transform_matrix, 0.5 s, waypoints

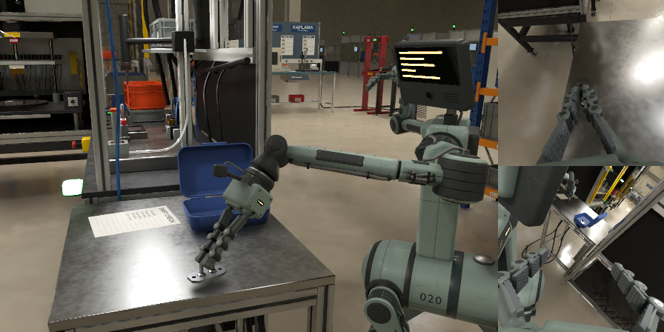R 287 -104 288, 36 81 -46, 93 -26 27, 116. L 421 787 51, 30 60 -74, 89 -46 0, 7. Camera 7 1421 420, 44 -86 -25, -89 -46 0
right matrix: -0.101 0.926 0.363 0.287 0.529 -0.259 0.808 -0.104 0.843 0.274 -0.463 0.288; gripper: 0.116
left matrix: 0.340 0.890 0.303 0.421 0.657 -0.456 0.600 0.787 0.673 -0.005 -0.740 0.051; gripper: 0.007

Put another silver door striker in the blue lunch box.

right matrix: -0.101 0.926 0.363 0.286 0.528 -0.259 0.809 -0.105 0.843 0.274 -0.463 0.288
left matrix: 0.497 0.740 0.453 0.459 0.544 -0.673 0.501 0.725 0.676 -0.003 -0.737 0.109; gripper: 0.000
